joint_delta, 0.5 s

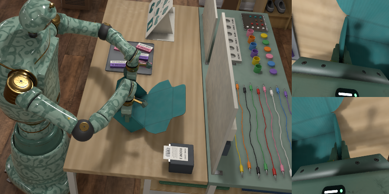R joints 77 23 -72 90 109 -121 103, 522 -103 102, 3 -1 -100, 0 -100 1, 8. L joints 74 28 -67 93 109 -124 101, 523 138 103, 3 1 -100, -1 -100 -1, 8. Torso joints 286. Base. Camera 611 -1272 1476, 0 70 -72, 100 7 6

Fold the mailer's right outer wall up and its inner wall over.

R470526469616345527563492 L456530482622335536547492 B500500500
